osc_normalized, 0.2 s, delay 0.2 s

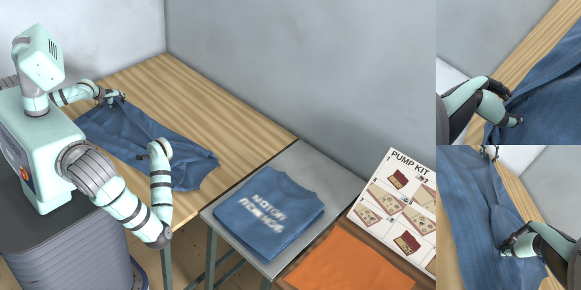R 396 -88 45, 0 0 -100, 79 61 0, 0, tips 13 36 106, 19 42 106, 6 42 107. L 471 355 36, 24 1 -97, -97 -4 -24, 39, tips 12 -14 105, 18 -65 106, 3 -65 105. Base. Camera -218 -955 1174, 52 50 -69, 73 -69 5

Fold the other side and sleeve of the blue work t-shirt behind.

[0.000, 0.000, 0.000, 0.000, 0.000, 0.000, 0.99, 0.000, 0.000, 0.000, 0.000, 0.000, 0.000, 0.000, 0.000, 0.000, -0.017, -0.003, 0.002, 0.000, 0.000, 0.000, 0.41, 0.001, -0.015, 0.000, 0.000, 0.036, 0.005, 0.000, 0.037, 0.005, 0.000, 0.000, 0.000]
